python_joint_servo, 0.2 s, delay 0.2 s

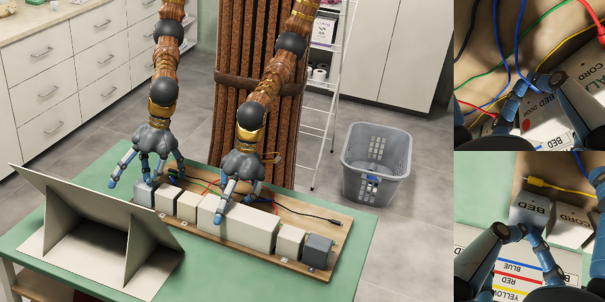R joints 27 12 -48 86 -2 -88 -30, 636 -163 956, 16 -13 -98, 63 77 0, 0, tips 0 -7 179, 115 0 176, 0 7 179, -116 0 177. L joints -77 12 74 85 -11 -77 -96, 607 106 907, 19 -3 -98, 16 99 0, 2, tips 0 7 178, 139 0 161, 2 -15 181, -140 0 161. Torso joints 695. Camera 1743 361 1854, -81 -21 -55, -28 96 5
right.servo_j([0.469, 0.210, -0.835, 1.506, -0.028, -1.544, -0.522])
right.gripper.move(0.000)
right.move_thumb(0.000, -0.007, 0.179)
right.move_index(0.115, 0.000, 0.176)
right.move_middle(0.000, 0.007, 0.179)
right.move_ring(-0.116, 0.000, 0.177)
left.servo_j([-1.339, 0.218, 1.299, 1.478, -0.185, -1.346, -1.681])
left.gripper.move(0.002)
left.move_thumb(0.000, 0.007, 0.178)
left.move_index(0.139, 0.000, 0.161)
left.move_middle(0.002, -0.015, 0.181)
left.move_ring(-0.140, 0.000, 0.161)
torso.move(0.695)

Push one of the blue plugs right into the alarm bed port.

right.servo_j([0.466, 0.212, -0.835, 1.476, -0.021, -1.514, -0.518])
right.move_thumb(0.000, -0.001, 0.175)
right.move_index(0.115, 0.000, 0.177)
right.move_middle(0.000, -0.002, 0.173)
left.servo_j([-1.263, 0.270, 1.272, 1.440, -0.224, -1.329, -1.722])
left.gripper.move(0.000)
left.move_thumb(0.000, 0.005, 0.176)
left.move_index(0.141, 0.000, 0.160)
left.move_middle(-0.002, -0.004, 0.176)
left.move_ring(-0.141, 0.000, 0.160)
torso.move(0.694)
